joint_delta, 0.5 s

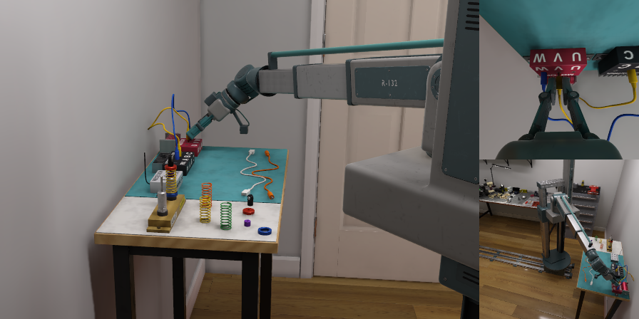R joints 10 80 201 169 45 -59 -73, 972 -16 61, 50 53 -68, -73 68 -1, 11. Torso joints 707. Base. Camera -562 971 550, 76 -57 -30, -60 -80 1

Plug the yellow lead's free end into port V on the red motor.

R495488505505476504508489 B500500500
